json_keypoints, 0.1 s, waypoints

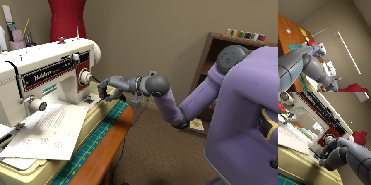R 511 -424 140, 32 -42 -85, 50 -68 53, 3, tips 17 30 105, 26 49 106, 7 49 106. L 514 90 487, 5 -98 17, -98 -1 22, 83, tips 17 11 104, 26 -92 107, 7 -92 107. Camera 683 62 447, -47 -74 -47, -87 47 14
{"right": {"points": [472.9, -373.0, 241.9, 505.5, -416.0, 134.1, 517.3, -431.8, 146.5], "thumb": [16.8, 29.7, 105.2], "index": [26.3, 48.5, 106.3], "middle": [7.2, 48.5, 106.4]}, "left": {"points": [508.4, 208.0, 465.8, 464.0, 89.5, 497.7, 564.1, 90.4, 475.4], "thumb": [16.7, 10.8, 104.2], "index": [26.3, -91.7, 106.6], "middle": [7.2, -91.7, 106.6]}}

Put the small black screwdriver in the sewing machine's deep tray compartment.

{"right": {"points": [455.5, -404.0, 239.1, 480.7, -452.2, 131.7, 488.8, -467.2, 142.2], "thumb": [17.7, 41.1, 101.5], "index": [26.3, 40.9, 103.2], "middle": [7.2, 44.7, 104.7]}, "left": {"points": [508.4, 207.6, 465.8, 464.0, 89.1, 497.6, 564.1, 90.0, 475.4]}}
